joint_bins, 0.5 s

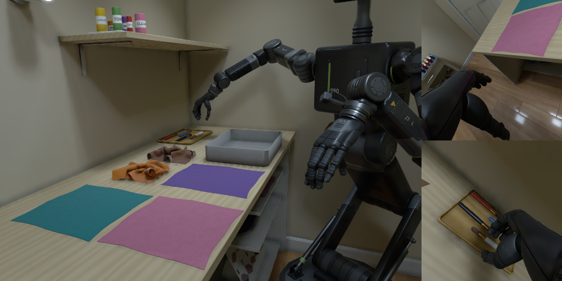R joints 53 116 -81 96 75 -31 47, 250 -715 920, 0 0 -100, 67 -74 0, 33, tips 15 23 125, 21 71 125, 4 71 125, -12 72 122, -28 74 109. L joints 30 30 -13 119 27 -101 25, 473 247 933, 0 0 -100, -100 0 0, 96, tips 15 12 123, 21 -106 124, 4 -106 125, -13 -107 122, -28 -104 102. Torso joints 294. Base. Camera 1060 687 1191, -51 -83 -24, -85 53 -2

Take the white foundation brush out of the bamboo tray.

128 108 108 72 173 146 85 88 128 128 128 128 128 128 128 128 128 128 128 128 128 128 128 128 128 128 128 128 128 128 255 128 128 128 128 128 128 128 128 128 128 128 128 128 128 128 128 128 128 128
